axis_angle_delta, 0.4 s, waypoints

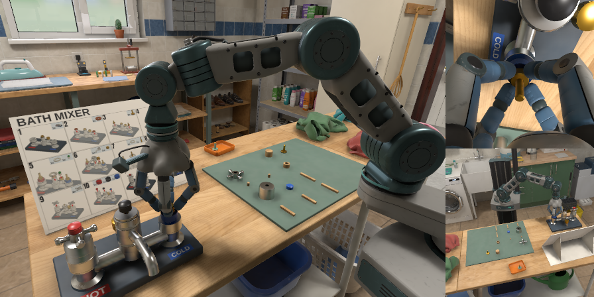R 385 505 124, 0 0 -100, 96 -29 0, 21, tips 0 -20 156, 20 0 156, 0 20 155, -19 0 155. Base. Camera -105 592 478, 84 -36 -41, -39 -92 2

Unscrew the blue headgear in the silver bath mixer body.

position: 0.0 0.0 0.1; rotation: 0.00 -0.01 -1.00 53.8; gripper: 0.6; thumb: 0.0 0.3 -0.1; index: -0.5 0.0 -0.1; middle: 0.0 -0.3 -0.1; ring: 0.7 0.0 -0.3
base: 0.0 0.0 0.1
